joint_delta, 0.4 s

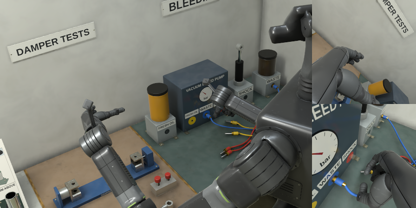R joints 17 16 -4 92 -22 -94 109, 488 -408 77, 43 -4 -90, -22 -97 -6, 9, tips 15 30 105, 18 64 107, 7 44 67, -10 42 60, -22 40 54. L joints 38 25 -9 95 68 -61 65, 588 142 387, 14 -98 -17, -96 -18 21, 96, tips 15 12 123, 21 -106 124, 4 -106 125, -13 -107 122, -28 -104 102. Torso joints 397. Base. Camera -274 889 1124, 55 -63 -54, -79 -61 -8

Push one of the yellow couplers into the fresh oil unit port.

R338621532557614715398501t502499500i500500500m500500506r500499504l500499504 L501499499497500501499500 B500500500
